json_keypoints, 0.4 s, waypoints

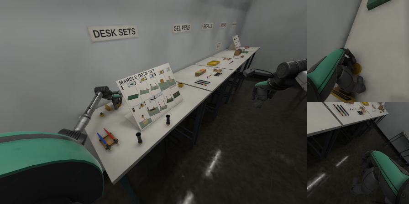R 727 -92 137, 0 0 -100, 100 9 0, 26, tips 16 19 107, 16 76 108, 6 43 75, -10 40 66, -22 39 60. L 498 673 -4, -1 0 -100, -89 -46 1, 28, tips 16 -17 107, 16 -77 107, 6 -43 74, -10 -40 66, -21 -39 60. Base. Head 35 27. Camera 138 52 451, 66 51 -55, 57 -82 -8
{"right": {"points": [727.6, -91.7, 256.6, 704.2, -94.3, 136.7, 750.2, -90.2, 136.6], "thumb": [15.9, 18.5, 106.7], "index": [16.1, 76.0, 108.0], "middle": [6.2, 43.4, 74.6], "ring": [-10.0, 40.2, 66.0], "little": [-21.5, 39.3, 59.6]}, "left": {"points": [499.3, 672.6, 116.1, 476.7, 661.4, -3.7, 519.6, 683.8, -4.1], "thumb": [16.1, -16.7, 106.7], "index": [16.3, -77.0, 107.0], "middle": [6.3, -43.3, 73.8], "ring": [-10.0, -40.3, 65.9], "little": [-21.5, -39.1, 59.7]}, "base": [0.0, 0.0, 0.000], "head": [0.611, 0.475]}

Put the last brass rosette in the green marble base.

{"right": {"points": [727.7, -91.5, 256.5, 704.0, -94.1, 136.6, 750.5, -90.0, 136.4], "thumb": [16.0, 18.4, 106.8], "index": [15.8, 76.1, 108.0], "middle": [6.2, 43.1, 74.1], "ring": [-10.1, 40.3, 65.6], "little": [-21.3, 39.3, 59.7]}, "left": {"points": [499.3, 672.5, 115.0, 479.8, 662.9, -4.8, 516.2, 681.9, -5.2], "thumb": [16.1, -21.7, 106.7], "index": [17.2, -71.4, 108.1], "middle": [6.3, -43.3, 73.2], "ring": [-10.0, -40.3, 66.0], "little": [-20.6, -39.4, 59.2]}}
